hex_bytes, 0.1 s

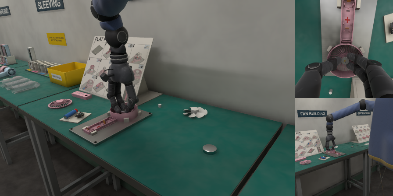R -110 337 773, -1 100 1, -73 -2 68, 13, tips 0 -18 176, 15 17 178, -15 18 178. Base. Camera 376, -3 36 93, 100 7 0

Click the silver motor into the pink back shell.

800800800800800800EB48007D980080082780080081A800800800800
